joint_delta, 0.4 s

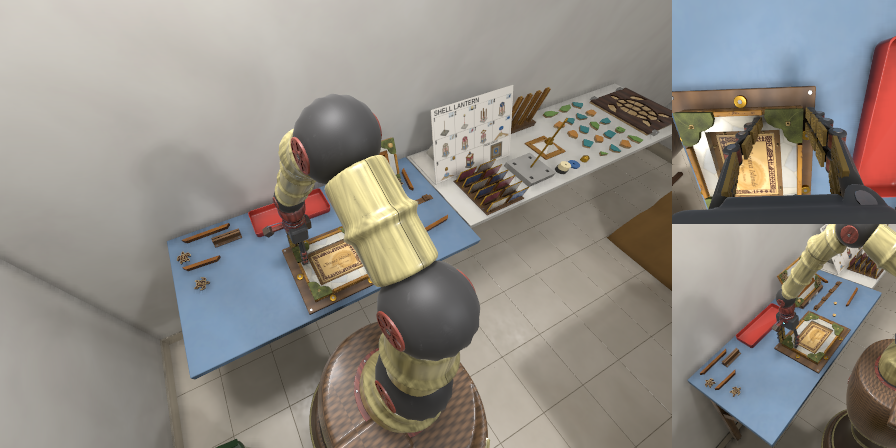R joints 0 13 40 98 0 29 95, 525 1 48, 0 0 -100, 100 -9 0, 70. Torso joints 267. Base. Camera 40 154 899, 50 -30 -81, -52 -86 0

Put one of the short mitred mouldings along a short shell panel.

R495491493503500513505500 B500500500
